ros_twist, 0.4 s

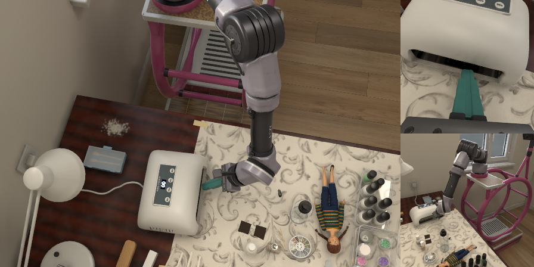R 777 105 786, 16 -64 -75, -97 -25 0, 0. Camera 1077 250 2098, -33 -14 -93, -21 97 -7

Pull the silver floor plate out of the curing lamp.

twist: {linear: {x: 0.006, y: -0.020, z: -0.007}, angular: {x: 0.00, y: 0.00, z: 0.00}}
gripper: {position: 0.000}
